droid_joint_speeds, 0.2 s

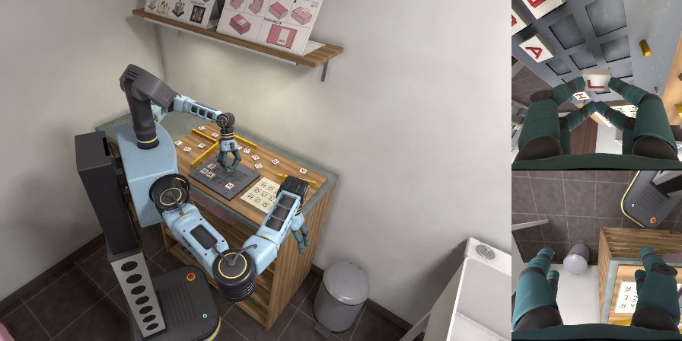R joints 103 83 -95 120 -85 96 97, 392 -343 163, 0 0 -100, -50 86 0, 112, tips 19 -66 131, 19 66 131, -19 66 131, -19 -66 131. L joints 78 66 -89 116 -78 68 50, 404 169 76, -7 -42 -90, 99 6 -11, 27, tips 19 22 130, 19 -22 131, -19 -5 126, -19 5 126. Torso joints 710. Base. Camera -15 -844 967, 37 68 -64, 90 -44 5

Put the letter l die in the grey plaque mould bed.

[0.00, -0.01, 0.00, -0.01, 0.00, 0.00, 0.00, 0.00, 0.000, 0.000, 0.000, 0.000, 0.000, 0.000, 0.000, 0.000, 0.000, 0.000, 0.000, 0.000, -0.12, 0.46, -0.04, 0.53, -0.43, -0.45, 1.08, 0.89, 0.000, 0.000, 0.000, 0.000, 0.000, 0.000, 0.000, 0.000, 0.000, 0.000, 0.000, 0.000, 0.000, 0.000, 0.000, 0.00]
